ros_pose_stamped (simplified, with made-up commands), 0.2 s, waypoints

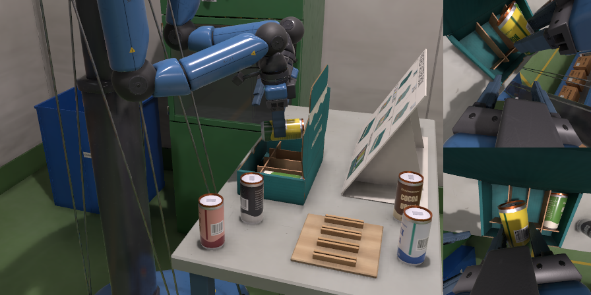R 354 8 981, 9 10 -99, 30 -95 -7, 49. L 299 108 994, -9 -61 -79, -73 -50 47, 66. Base. Camera 626 -1092 1447, -33 85 -42, 94 35 -2
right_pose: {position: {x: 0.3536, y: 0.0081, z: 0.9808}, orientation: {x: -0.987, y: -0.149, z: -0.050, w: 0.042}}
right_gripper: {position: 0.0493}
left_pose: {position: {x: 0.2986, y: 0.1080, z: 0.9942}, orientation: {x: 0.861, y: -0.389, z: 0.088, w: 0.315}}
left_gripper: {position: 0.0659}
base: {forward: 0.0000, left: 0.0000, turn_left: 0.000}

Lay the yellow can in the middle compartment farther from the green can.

right_pose: {position: {x: 0.3622, y: 0.0139, z: 0.9739}, orientation: {x: -0.997, y: -0.075, z: -0.023, w: 0.021}}
right_gripper: {position: 0.0444}
left_pose: {position: {x: 0.2916, y: 0.1134, z: 0.9909}, orientation: {x: 0.848, y: -0.433, z: 0.111, w: 0.286}}
base: {forward: -0.0001, left: -0.0001, turn_left: 0.000}
